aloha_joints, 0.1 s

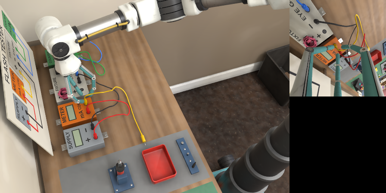R joints 45 40 -43 64 67 -95 -107, 574 -408 102, -17 18 -97, -45 86 24, 29, tips 0 -21 200, 18 10 200, -18 10 200. Torso joints 526. Base. Camera 577 194 981, -21 -51 -84, -95 31 5
[0.793, 0.704, -0.756, 1.121, 1.170, -1.655, -1.868, 0.16, 0.000, -0.021, 0.200, 0.018, 0.010, 0.200, -0.018, 0.010, 0.200, 0.526, 0.000, 0.000, 0.000]

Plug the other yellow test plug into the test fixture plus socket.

[0.732, 0.758, -0.651, 1.282, 1.210, -1.726, -1.450, 0.16, 0.000, -0.021, 0.200, 0.018, 0.010, 0.199, -0.018, 0.010, 0.200, 0.526, 0.000, 0.000, 0.000]
